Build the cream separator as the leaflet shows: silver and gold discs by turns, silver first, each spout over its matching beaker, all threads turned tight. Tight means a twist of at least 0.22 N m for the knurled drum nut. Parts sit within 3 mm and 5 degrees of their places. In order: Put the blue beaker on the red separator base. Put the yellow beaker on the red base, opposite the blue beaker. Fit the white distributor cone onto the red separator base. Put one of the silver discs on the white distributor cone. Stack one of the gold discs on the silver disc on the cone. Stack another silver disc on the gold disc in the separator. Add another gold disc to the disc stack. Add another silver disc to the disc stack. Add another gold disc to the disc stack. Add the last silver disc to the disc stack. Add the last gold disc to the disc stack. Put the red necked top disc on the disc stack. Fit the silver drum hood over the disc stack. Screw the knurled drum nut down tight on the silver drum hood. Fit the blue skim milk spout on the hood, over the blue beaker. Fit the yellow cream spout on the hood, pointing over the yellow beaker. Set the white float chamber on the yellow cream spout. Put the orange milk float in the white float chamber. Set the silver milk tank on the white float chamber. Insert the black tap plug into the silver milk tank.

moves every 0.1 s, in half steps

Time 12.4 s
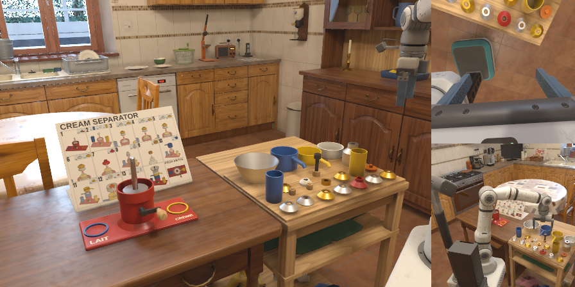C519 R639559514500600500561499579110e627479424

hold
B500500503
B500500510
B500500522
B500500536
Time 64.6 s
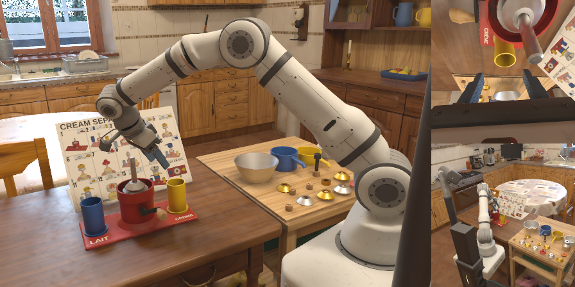C519 R459595490538586534434499576066e517507442

R614510522499504498500
R614516522499504498500
R614522522500504500500
R612526522500506500500
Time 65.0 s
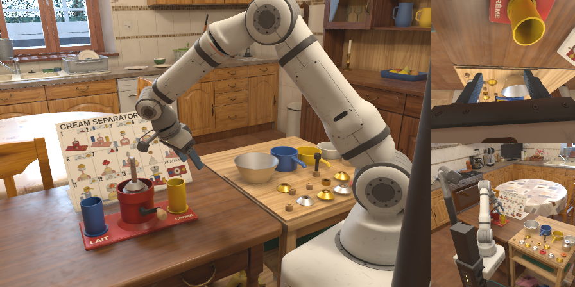C519 R483598495539586532436499577069e531496443

R612526522
R610528523499504498500
R612526522500504500500
R612526522500504500500
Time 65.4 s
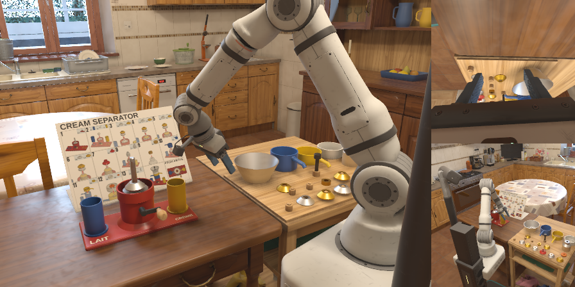C519 R506604499540586531439500579069e541491445

R612526522500504500500
R612528520
R612526520500504500500
R612526520499504498500
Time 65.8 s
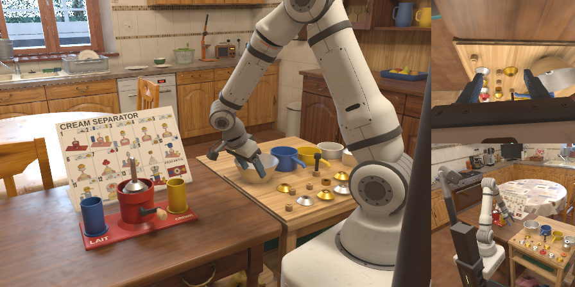C519 R529610504540587530441500581069e551487447

R610526523499504498500
R610528523502504499500
R610526523502504499500
R612526522500504500500
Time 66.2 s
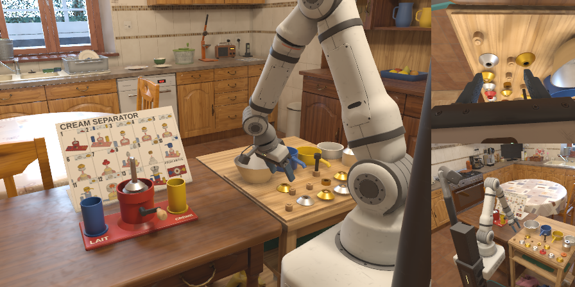C519 R552616508541587529443500582069e559486452

R612526522500504500500
R612526522
R608526521501504498500
R602526521501504498500
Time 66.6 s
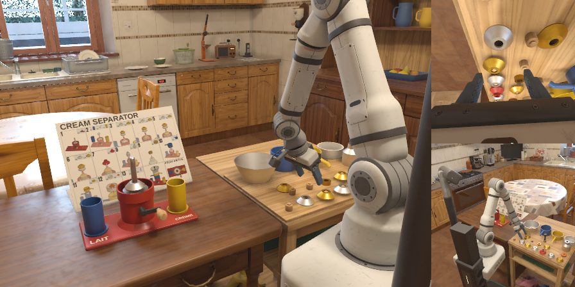C519 R572621512541587528445500583069e567487458

R582528518
R553528512500502500500
R525524507
R509512504
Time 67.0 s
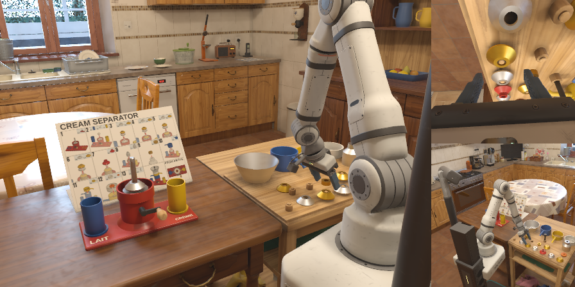C519 R587627515542587526447500585069e572489466

hold
hold
hold
R498524499
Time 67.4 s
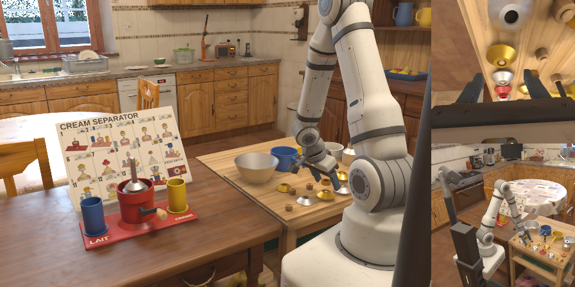C519 R588627515542587527447500585069e572490466

R499546498502500499500
R499552498
R500538500
R499518498
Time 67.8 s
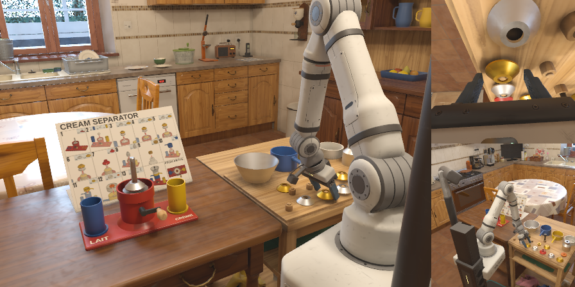C519 R588636515542586527447500585069e569495475

R500506500
hold
R500500500500500500492
hold
